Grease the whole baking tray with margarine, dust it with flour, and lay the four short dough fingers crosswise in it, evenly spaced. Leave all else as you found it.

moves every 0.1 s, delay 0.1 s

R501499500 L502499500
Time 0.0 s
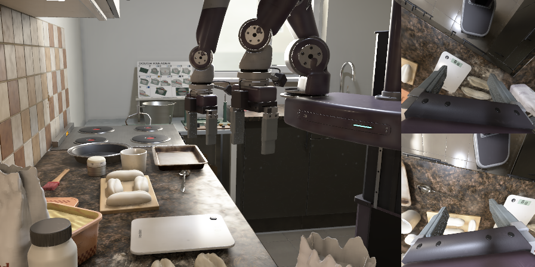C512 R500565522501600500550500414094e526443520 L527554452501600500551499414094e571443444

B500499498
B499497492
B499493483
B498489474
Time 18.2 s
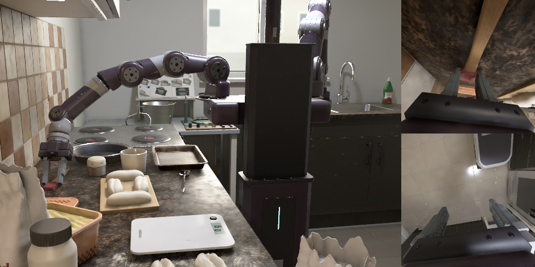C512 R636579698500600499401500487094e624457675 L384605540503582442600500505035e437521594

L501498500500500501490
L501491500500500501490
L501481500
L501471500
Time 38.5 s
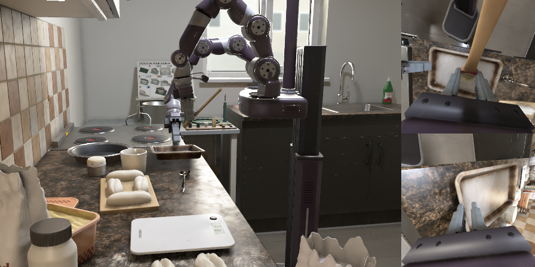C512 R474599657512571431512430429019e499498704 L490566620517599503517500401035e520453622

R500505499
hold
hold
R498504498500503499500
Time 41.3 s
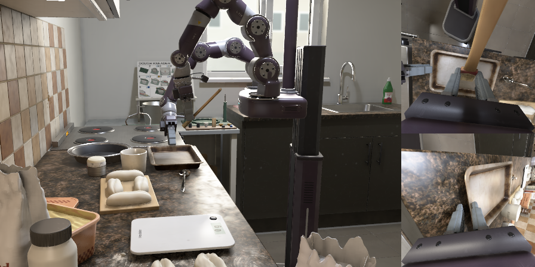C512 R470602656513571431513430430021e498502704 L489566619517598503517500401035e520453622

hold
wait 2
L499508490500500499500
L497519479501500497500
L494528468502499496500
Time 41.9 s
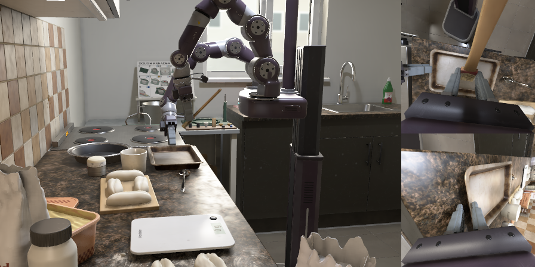C512 R470602656513571431513430430021e498502704 L489568617518598503517500401035e516456619

L493533462501499496500
L493534461500500496500
L494533464500500497500
R502505501 L496530470500499498500
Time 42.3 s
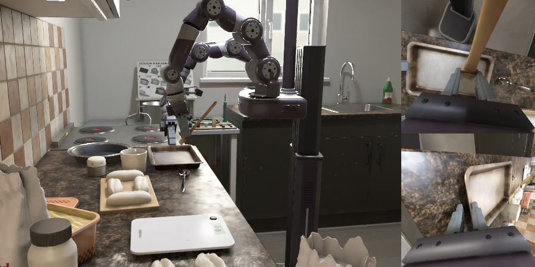C512 R470602656513571431513430430021e498502704 L486582601525597506518502402035e505469607

L498526478500499498500
L500520486
L501514492
L501507497
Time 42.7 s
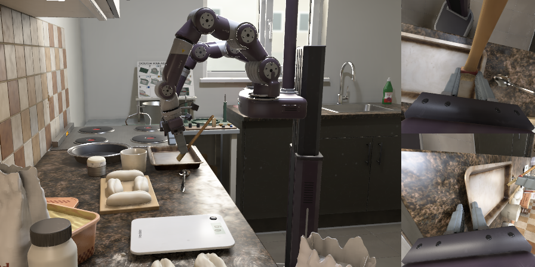C512 R470602656513571431513430430021e498501704 L485593593528596507519502402035e500477601

hold
hold
hold
hold
L501501501
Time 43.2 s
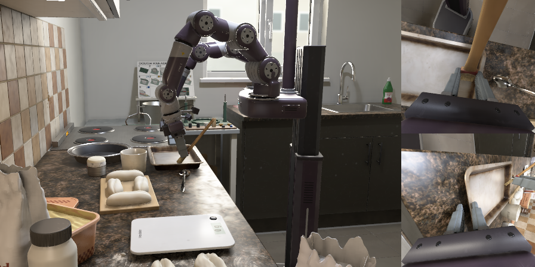C512 R470602656513571431513430430021e498502704 L485594592527596507519502402035e500478601

L500503502501501500500
L500503501
L501503501
L501503501
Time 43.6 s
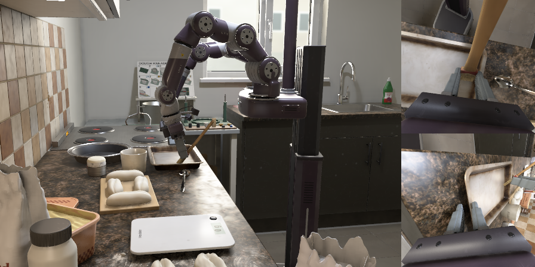C512 R470602656513571431513430430021e498502704 L485596592527596508518503402035e500479601

L501503501
L500503501
L500503501
L501499501
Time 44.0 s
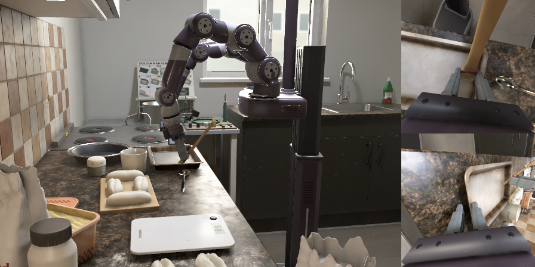C512 R470602656513571431513430430021e498502704 L485597593528596507518502402035e499480601

hold
L500499500
hold
hold
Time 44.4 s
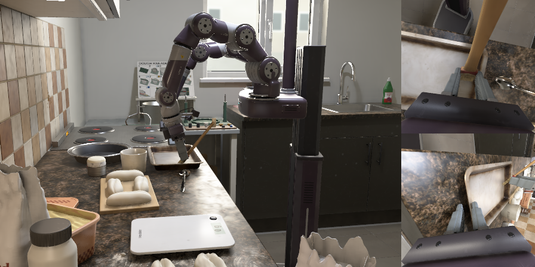C512 R470602656513571431513430430021e498502704 L485597592527596508518503402035e499480600

hold
L502499501
L512500503500499498500
L525501506500499495500
L533501507501499493500
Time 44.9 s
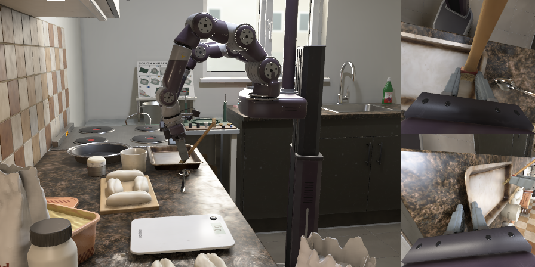C512 R470602656513571431513430430021e498502704 L488597593528596508519502402035e500479601

L534500509501500492500
L520499522500500494500
L503499536499500497500
L493500548
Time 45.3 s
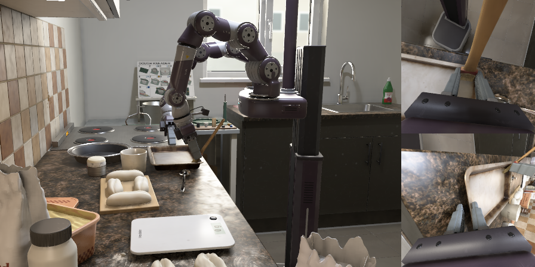C512 R470602656513571431513430430021e498502704 L498597599536593507519500402035e500478606

L491500554
L491501556
L490501556
L490501556
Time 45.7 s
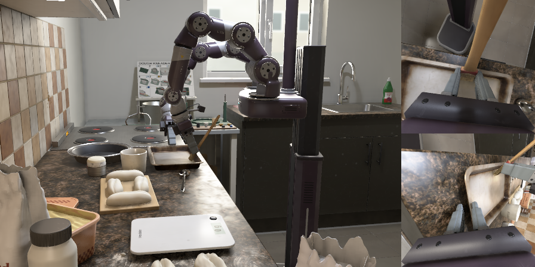C512 R470602656513571431513430430021e498502704 L494597621536593505519498402035e496478622

L490501556
L491502552501500499500
L491502544500500499500
L484502524499500502500
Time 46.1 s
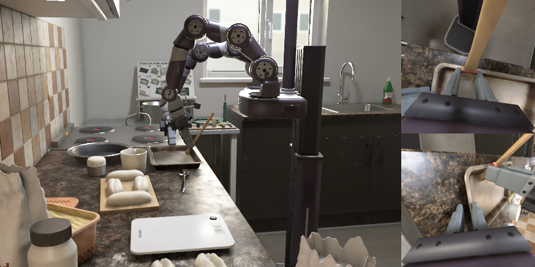C512 R470602656513571431513430430021e498502704 L490597642537593504518497402035e496480637

L475502502500500505500
L468503491500499507500
L468502489499499508500
R502506501 L481501479499500506500
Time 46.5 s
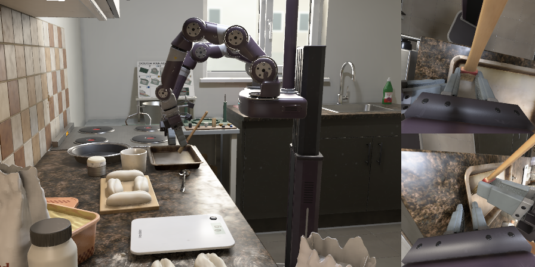C512 R470602656513571431513430430021e498502704 L479597644532595504519498402035e494482636

L498501466500500503500
L508500455501500501500
R502505501 L511499450
L511499448
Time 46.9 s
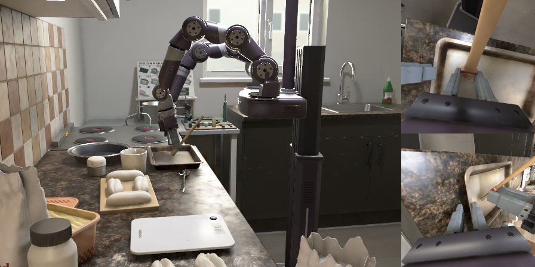C512 R470602656513571431513429430021e498502704 L478597629527596506519501402035e494480624

L512499448
L512499448
L512498448
L511499452
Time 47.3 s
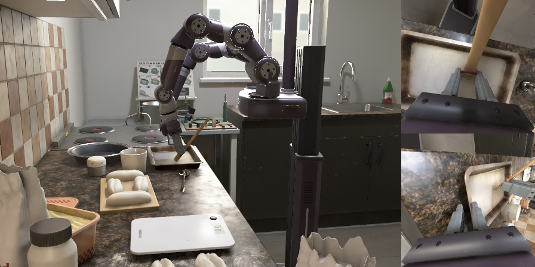C512 R470602656513571431513430430021e498502704 L482597607527596506519501402035e497479609

L511500459
L518500476500500497500
L526500495500500495500
L531499506500500493500
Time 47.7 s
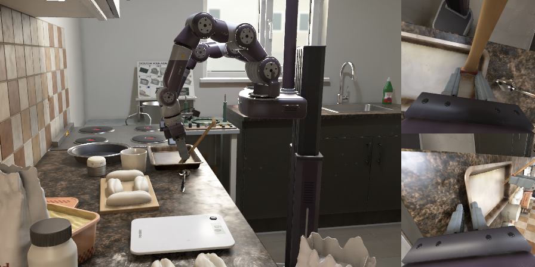C512 R470602656513571431513430430021e498502704 L488597593529595507519501402035e500479601

L531498508501500493500
L514498503
L494498499500500501500
L489499499
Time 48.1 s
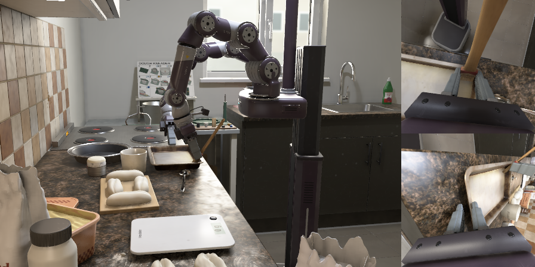C512 R470602656513571431513430430021e498502704 L497596595535593507519501402035e501479601

hold
hold
L500499500
L500499502
L497500516
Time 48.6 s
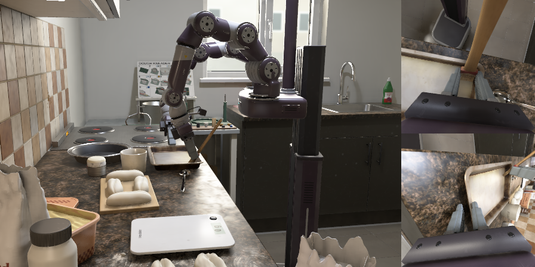C512 R470602656513571431513430430021e498502704 L494597595534594507519501402035e501479601

L494501532499501499500
L492501545
L492501552
L491501555
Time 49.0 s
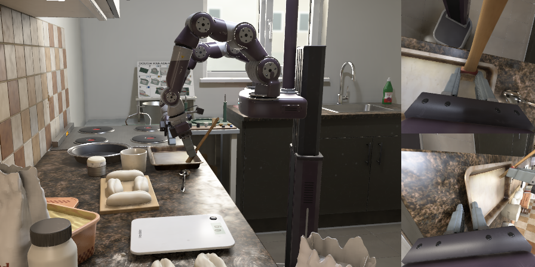C512 R470602656513571431513430430021e498502704 L491597608534594505518498402035e497478613

L491501555
L491500555
L491501554
L491501550
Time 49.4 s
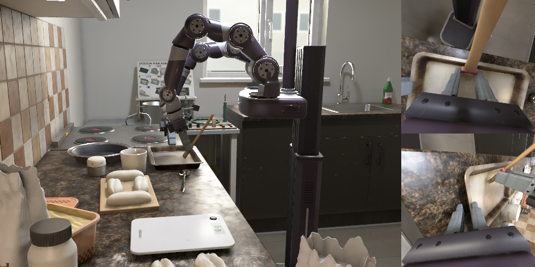C512 R470602656513571431513430430021e498502704 L488597631535594504518498402035e495479629

L494501545
L503501532502500499500
L511500518502500498500
L501500503501500500500
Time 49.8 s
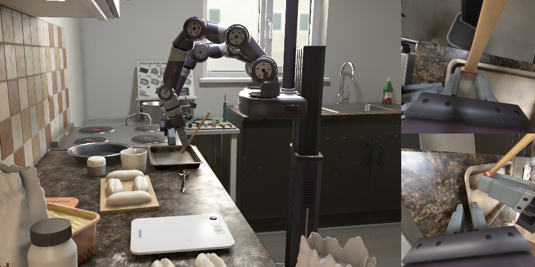C512 R470602656513571431513430430021e498502704 L487597646535594505518499402035e496480638

L484500492499500503500
L471501489499500505500
L470501491499500506500
L488500497
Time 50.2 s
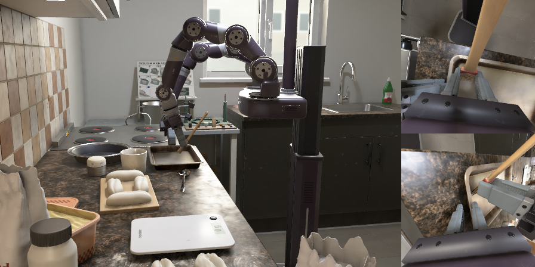C512 R470602656513571431513430430021e498502704 L478597643530595505518500402035e494482635

L508500500499500500500
L516500488500500498500
L513500470501500498500
L511500456
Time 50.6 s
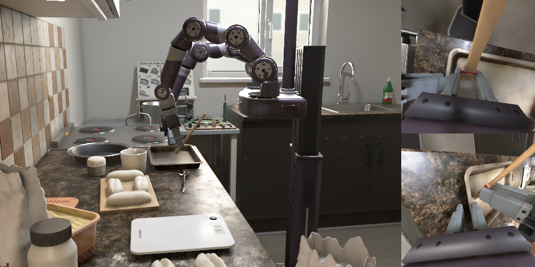C512 R470602656513571431513429430021e498502703 L481597640530595505518500402035e495480631

L511500449
L511500448
L511500448
L511500448
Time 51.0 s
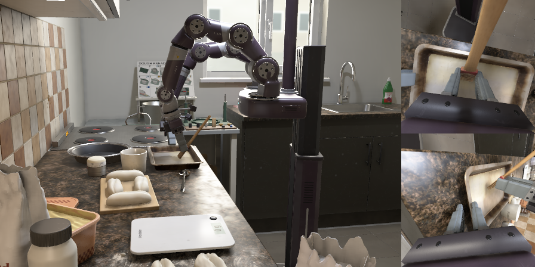C512 R470602656513571431513430430021e498502704 L485597619531595507518501402035e496479616

L511499448
L510499451
L507499458499500500500
L496500473499500502500
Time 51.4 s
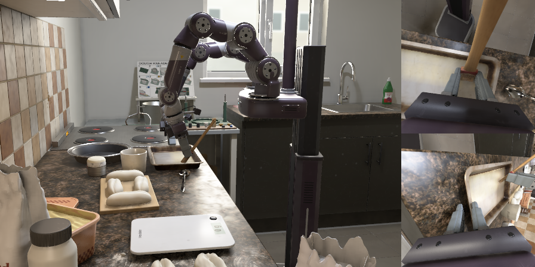C512 R470602656513571431513430430021e498502704 L489597598531595507518501402035e500479603

L487501488499500503500
R502506501 L499501499499500500500
L519501504500500496500
L531500507501500494500
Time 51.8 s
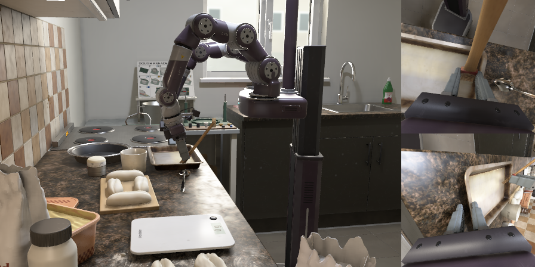C512 R470602656513571431513430430022e498502704 L488597593530595506518501402035e500480601

L532499507502500493500
L521499505
L509499502
hold
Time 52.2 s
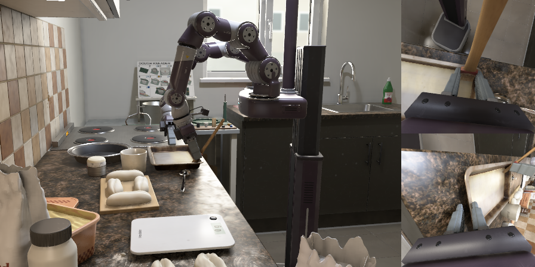C512 R470602656513571431513430430021e497502704 L498597595536593508518501402035e501479601

L502500501500500499500
R502504501 L501498501
R502494504 L501487501
R502480508 L501473501
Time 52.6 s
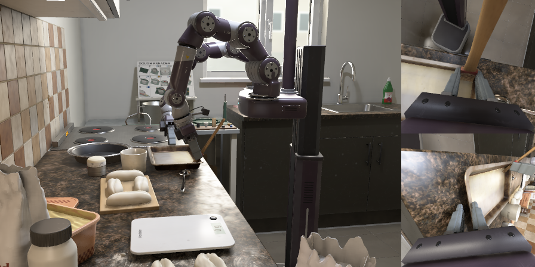C512 R470602656513571431513430430021e498501704 L498596595537593508518501402035e502477601

R506466514503500501500 L503462499
R512461519505500501500 L506459495499499500500
R514465519506500501500 L514469480498495502500
R513472516505500501500 L522484464496491504500
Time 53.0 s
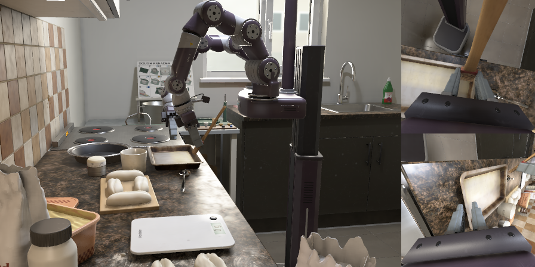C512 R473589662512575435513434426020e504485707 L499581593535593507519500402035e512465602

R510480511504499501500 L526494455495489505500
R507486507503499500500 L528496452495489505500
R504493504 L528497452494488505500
R503497503 L529497453494488505500
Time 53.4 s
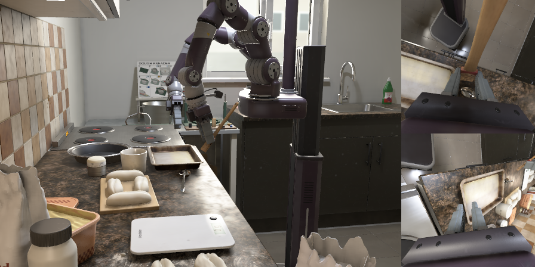C512 R476581666511578439515438423020e507478708 L510578574526596508535498406035e523462591

L529497453494489505500
L529496453494489505500
L529497452494489505500
L529497452494489505500
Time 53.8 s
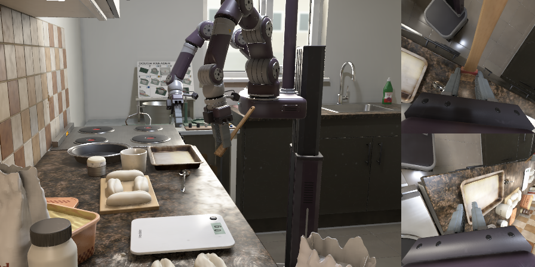C512 R476581667511578439514438423020e507477709 L523577552516599504553495415035e534462582

L529497451494488505500
L529496451494488505500
L529496451494488505500
L529496451494489505500
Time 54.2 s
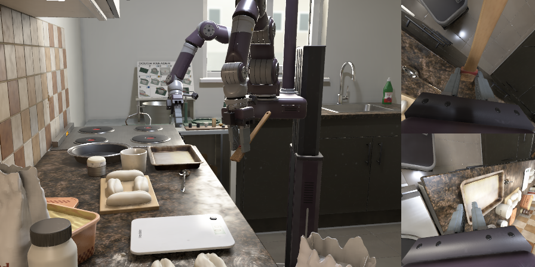C512 R476581667511578439514438423020e507477709 L533576533509600500565494424035e543465574

L529497452494489505500
L530496452494488505500
L530496452494488506500
L529496452494489506500
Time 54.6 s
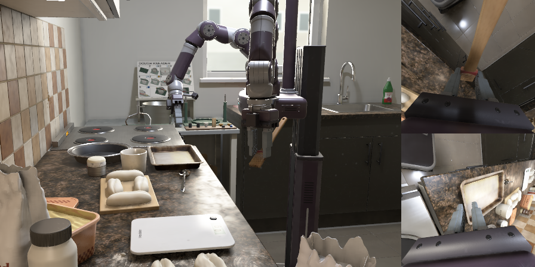C512 R476581667511578439514438423020e507478709 L545575513502600494577495437035e553470566

L529496452494489505500
L528497455494489505500
L523497461495490504500
L519497468495492504500
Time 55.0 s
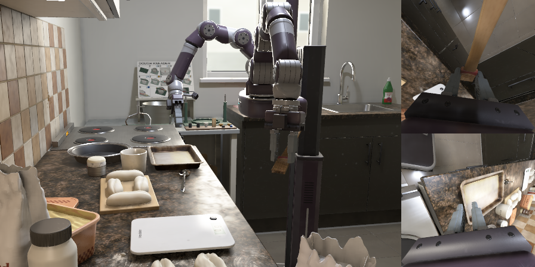C512 R477581666511578439514438423020e507478709 L556574493495599487587498450035e560479558

L514497477496495503500
L510498485497496502500
L506499492
hold
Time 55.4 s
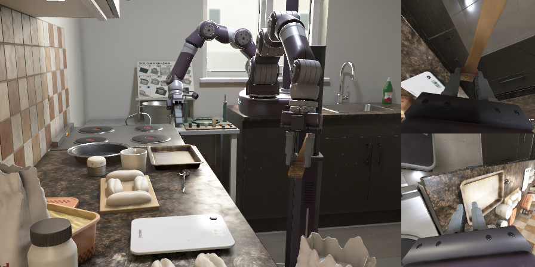C512 R477581667511578439514438423020e507478709 L561574484493598483590499457035e563483555

hold
hold
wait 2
R499500501
hold
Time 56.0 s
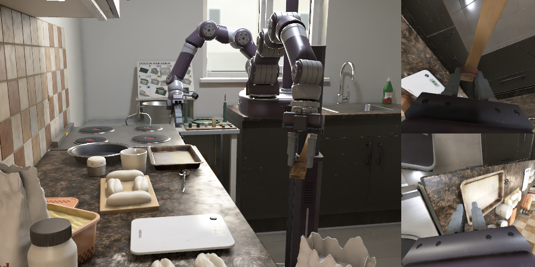C512 R477581667511578439514438423020e507478709 L561574484493598482590499457035e563484555

hold
hold
B499501499
B496504495
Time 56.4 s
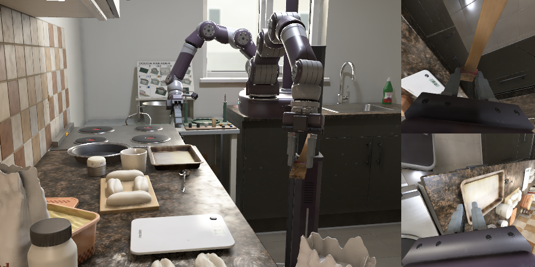C512 R476581667511578439514438423020e507478709 L561574484493598482590499457035e563484555

B492509490
B488514483
R502499499 B483519477
B479525472
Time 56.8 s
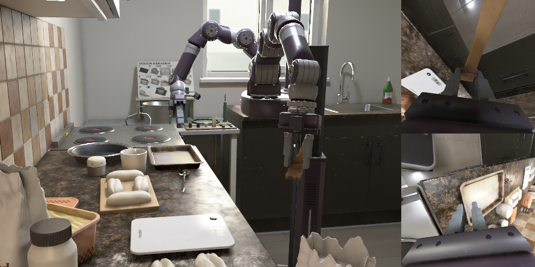C512 R480581666509578438511438422020e513478706 L556574479492598483588499453035e562484550

B475530467
B472534461
B469538456
B465542451
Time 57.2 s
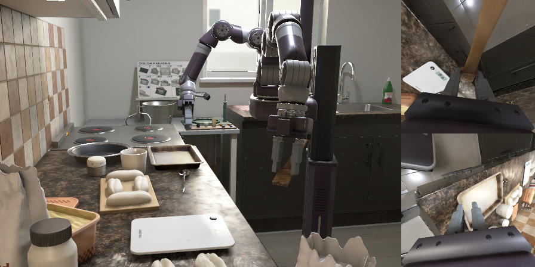C512 R490581661502578438502438422020e527478698 L545574467490598484582499443035e558484537

B463545448
B461549444
B458552441
B456554439
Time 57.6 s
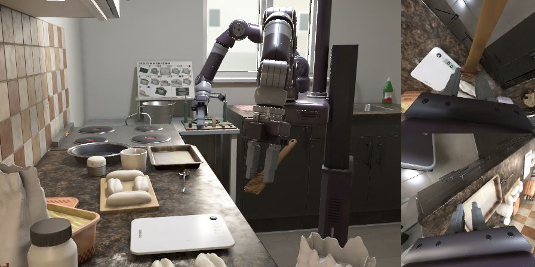C512 R504581653491578438489438422020e546478683 L526574453487598486572499431035e551484520

B455556436
B455557435
R500500501 B454558434
B453558434
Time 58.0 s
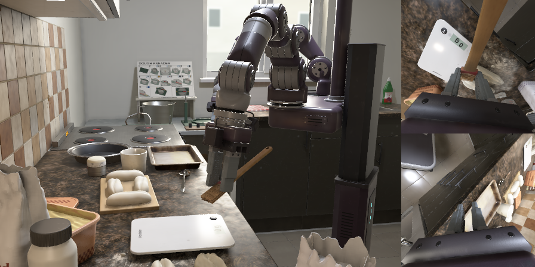C512 R518581642480578441475438426020e565478663 L502574441485598488557499418035e538484502

B454558434
B455557435
B455556437
B455555438
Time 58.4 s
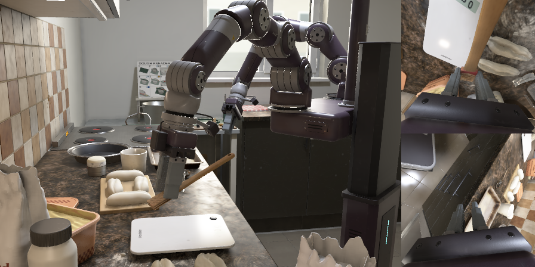C512 R529581627469578446461438432020e580478639 L475574433483598491540499409035e523484486

B458553440
B460550443
B462546447
B465543451
